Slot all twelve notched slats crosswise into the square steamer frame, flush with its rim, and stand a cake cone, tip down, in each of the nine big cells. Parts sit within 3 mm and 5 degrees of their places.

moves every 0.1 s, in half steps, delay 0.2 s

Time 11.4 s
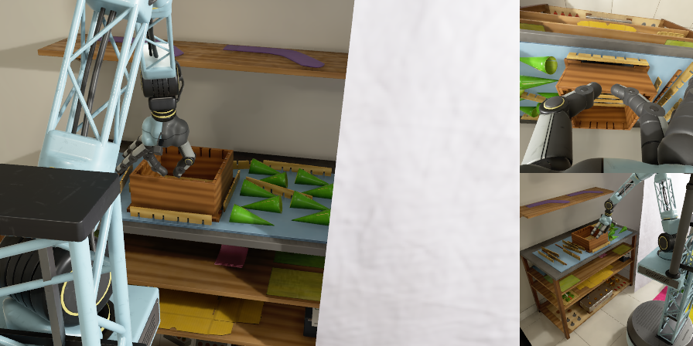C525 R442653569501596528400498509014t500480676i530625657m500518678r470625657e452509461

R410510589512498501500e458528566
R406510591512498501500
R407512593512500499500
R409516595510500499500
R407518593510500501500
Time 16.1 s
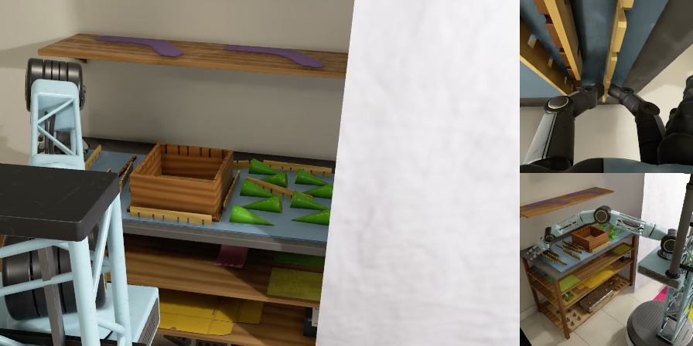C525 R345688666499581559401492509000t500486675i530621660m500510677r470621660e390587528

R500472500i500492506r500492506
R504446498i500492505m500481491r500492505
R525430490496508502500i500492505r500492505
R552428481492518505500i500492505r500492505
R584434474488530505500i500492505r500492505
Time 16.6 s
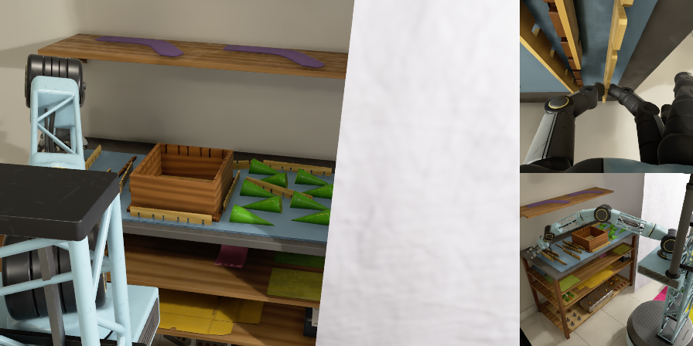C525 R345682666499581559401492509000t500487675i530610669m500509677r470610669e391583527

R605440466486538503500
R615450461486542503500e538440480
R621454460486546503500
R625460460488548501500
R623464458490548499500
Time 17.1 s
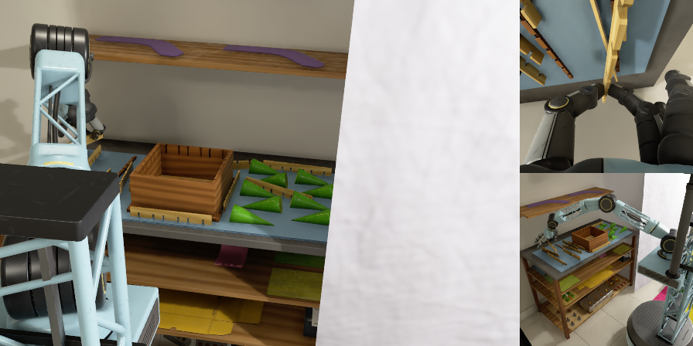C525 R367665658511585551407490536000t500487675i530600675m500509677r470600675e399566522

R622466456492548499500
R622468456492548497500
R624472456493548495500
R624474454495548494500
R624476452497550492500
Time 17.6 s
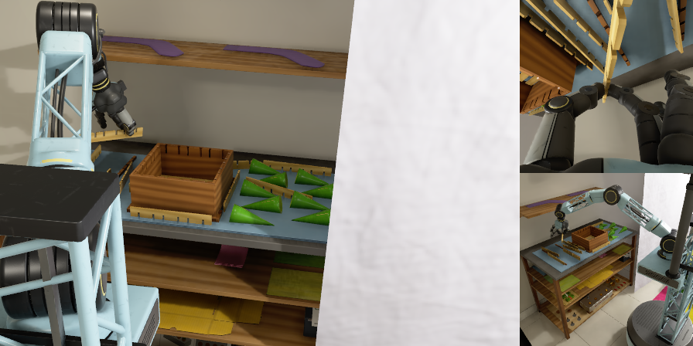C525 R400656647529589536431494572000t500487675i530599675m500509677r470599675e406554516

R624478452499550490500
R622486450501550488500
R624488448503548488500
R624492448505548485500
R618498450505546485500e512500503
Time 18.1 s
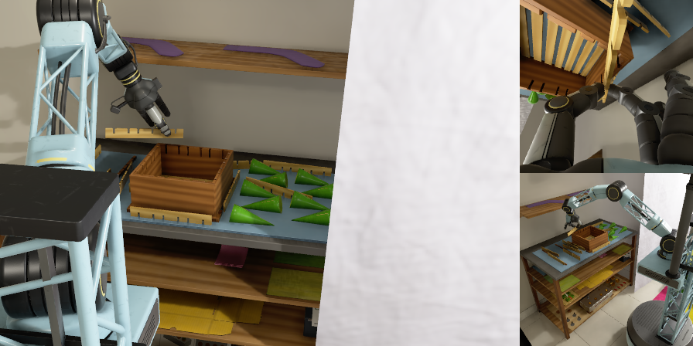C525 R433650634547587518468497595000t500487675i530599675m500509677r470599675e410548513

R598512456505538485500e511508507
R579524466505530487500
R546534479503518492500
R521534492502508496500
R508520495
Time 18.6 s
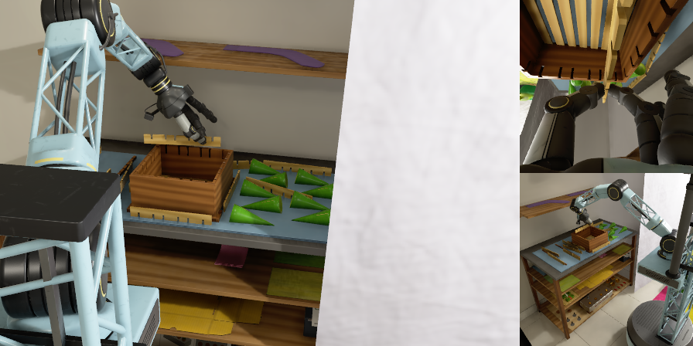C525 R461651621560580503504493600000t500487675i530599675m500509677r470599675e413549513

R502508498500500498500
hold
hold
R500504504500500502500
R501508508500502504500
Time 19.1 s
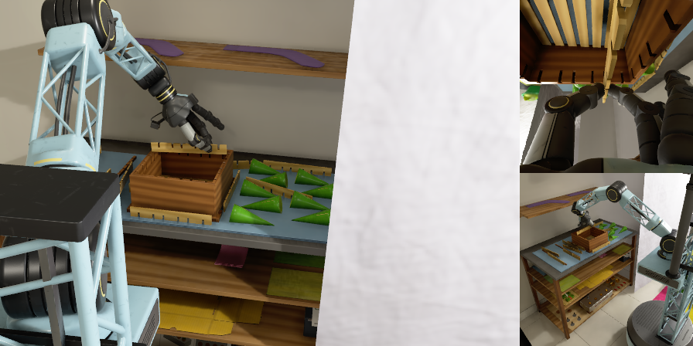C525 R464655620562579501508492599000t500487675i530599675m500509677r470599675e412551515

R503512508
R500510504
R496508500
R494506501
R496508500502500504500
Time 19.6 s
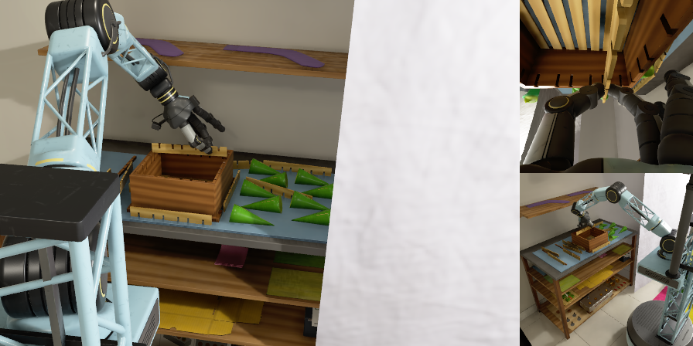C525 R464657621561580501509493599000t500487675i530599675m500509677r470599675e413553516

R498512500503500506500
R500526498501500508500
R500540500501500506500
R498536500
R496520500
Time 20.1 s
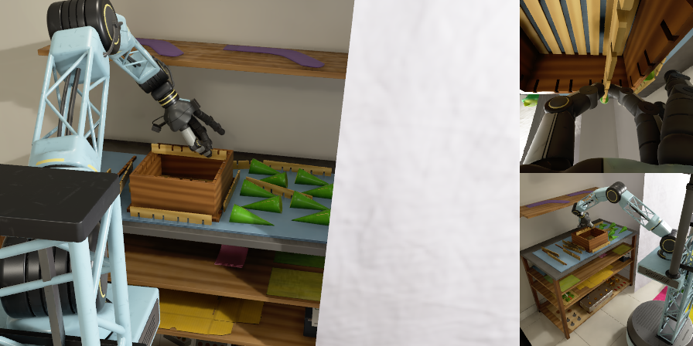C525 R464661621558581501509492599000t500487675i530599675m500509677r470599675e414553517

hold
hold
hold
hold
R500500500
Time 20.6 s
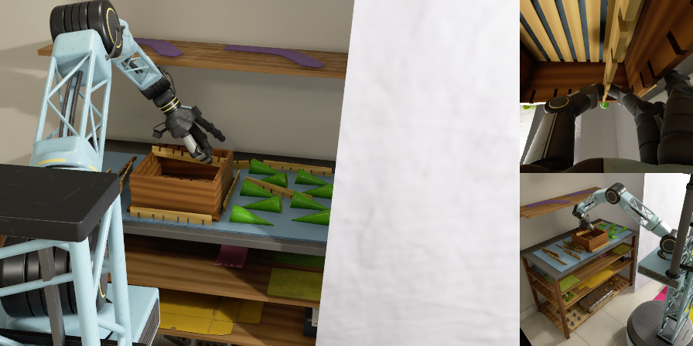C525 R465665621557582502509491599000t500487675i530599675m500509677r470599675e415555518

hold
hold
hold
R500500500
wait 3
Rt500509496m500487494
Rt500502499m500496499
Rt500499500m500501500
hold
Rt500499500
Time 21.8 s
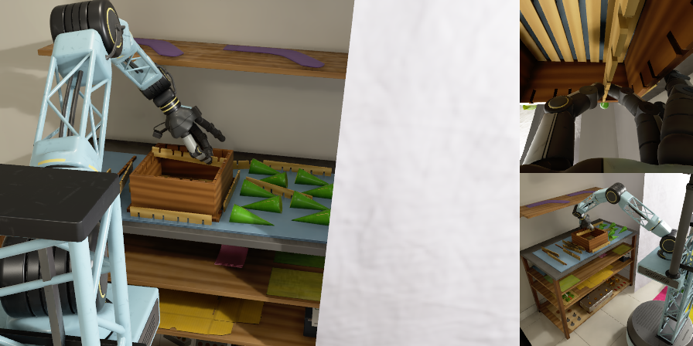C525 R465665621557582502509492599001t500486675i530599675m500510678r470599675e415555518

Rm500501500
Rt500497500m500503500
Rt500494500i500510494m500507500r500510494
Rt500494500i500514491m500506500r500514491
Rt500497500i500515491r500515491
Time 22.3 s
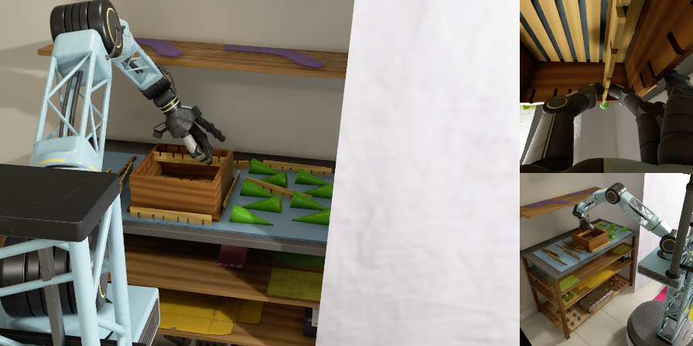C525 R465665621557582502509492599006t500484675i530599675m500513678r470599675e415555518

R500494500i500514490r500514490
R496474500i500512490r500512490
R486456499502504502500i500509492r500509492
R458456498507514505500
R428468501513528511500
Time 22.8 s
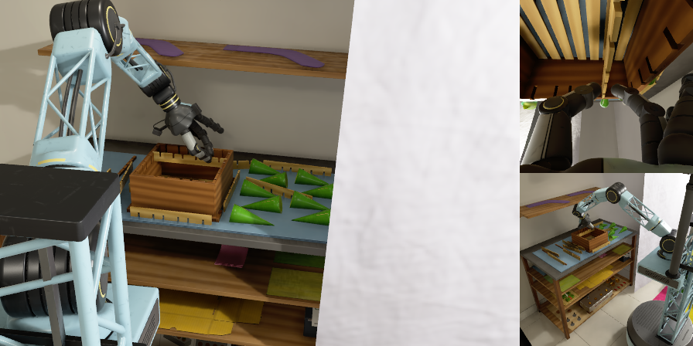C525 R464662621557582502509491599015t500479676i530620661m500518678r470620661e415554517

R398480504517542514500i500502499r500502499
R380488502520552516500
R369494500520556516500
R367500501518558516500
R369510500518560516500
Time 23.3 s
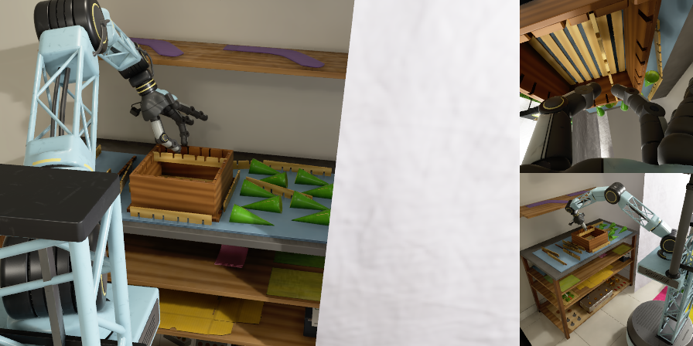C525 R440655622547588497544480588015t500479676i530625656m500518678r470625656e408552515

R369524500517562514500
R373538498517564510500
R379550498519564508500
R383558497521566506500
R391556494522564504500
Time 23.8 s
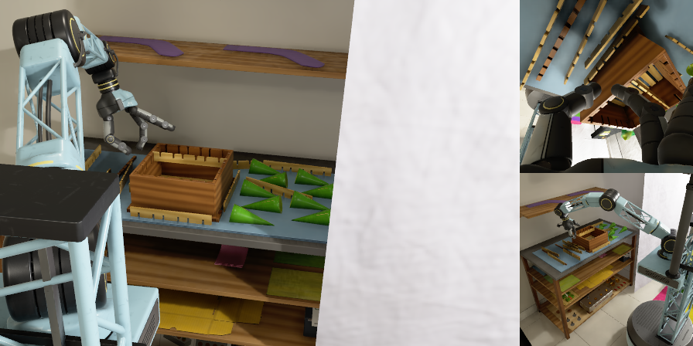C525 R404661621533594490586475545015t500479676i530625657m500518678r470625657e395561518

R413550492523556506500
R439540490523546506500
R467528493519534506500
R483522494513520507500
R496512496
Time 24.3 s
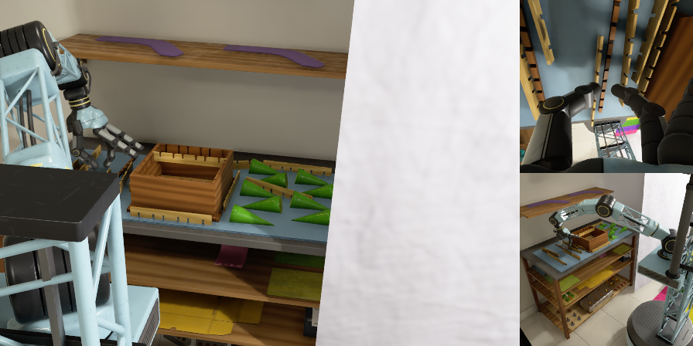C525 R381674619524597495597476492015t500479676i530625657m500518678r470625657e382567516

R500502498502502502500
R500498500
hold
hold
R502504500
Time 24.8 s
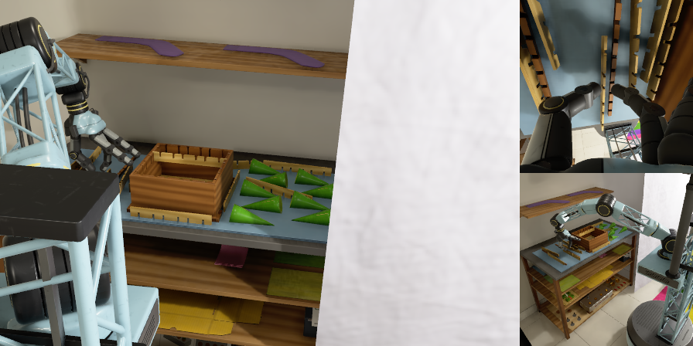C525 R380677619522598497596478485015t500479676i530625657m500518678r470625657e381565515

R504524498
R506542495498500500500
R504548498
R502542500
R500522500
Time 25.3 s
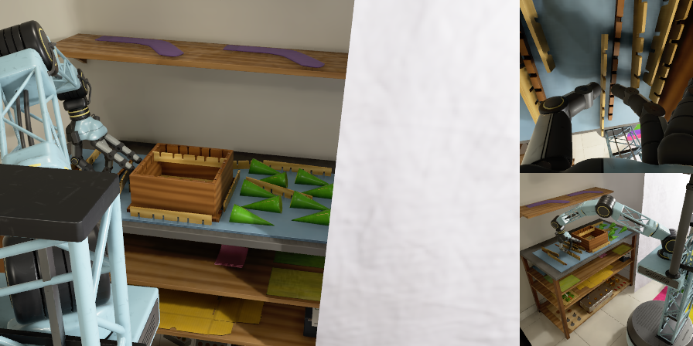C525 R380683618522598496596478485015t500479676i530625657m500518678r470625657e381567516

hold
R500500500
hold
Rt500501500m500499500
Rt500504500m500495500
hold
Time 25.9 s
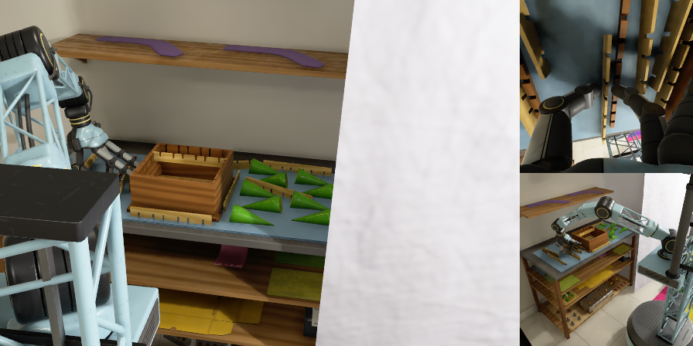C525 R380687619521598496596478485015t500479676i530625657m500518678r470625657e380570517

Rt500504500m500495500
Rt500504500m500495500
Rt500504500m500495500
Rt500504500m500495500
Rt500501500m500498499
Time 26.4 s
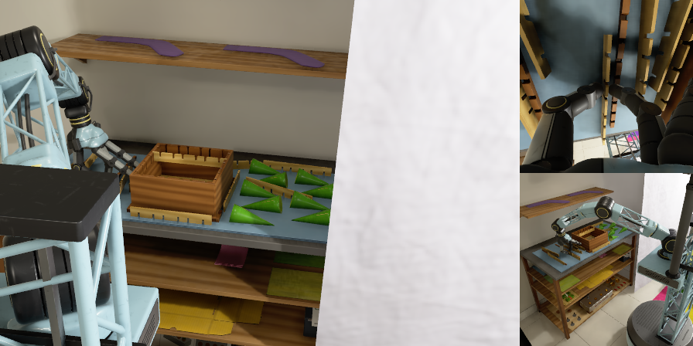C525 R380687619521598497597478485005t500484676i530625657m500512678r470625657e380570517

Rt500504498i500498502m500491496r500498502
Rt500509496i500494505m500484492r500494505
R500496500t500512494i500492507m500480490r500492507
R500474500i500492506r500492506
R502446498500498498500t500512495i500492506r500492506
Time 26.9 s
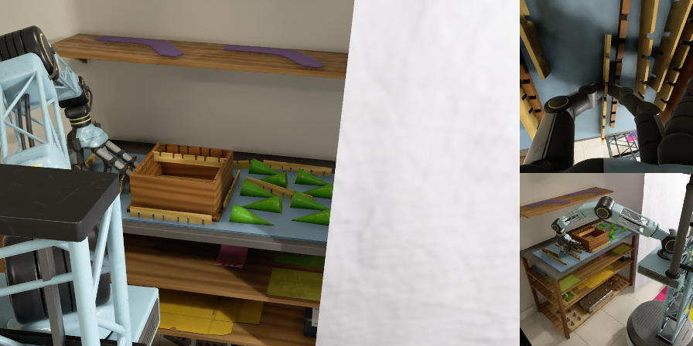C525 R380687619521598497597478485000t500486676i530623659m500509678r470623659e380570517

R512420495494486499500i500492506r500492506
R524408494488472499500i500492505r500492505
R549408489482456502500i500492505r500492505
R571414483478440502500i500493504r500493504
R588430479478432506500i500492504r500492504
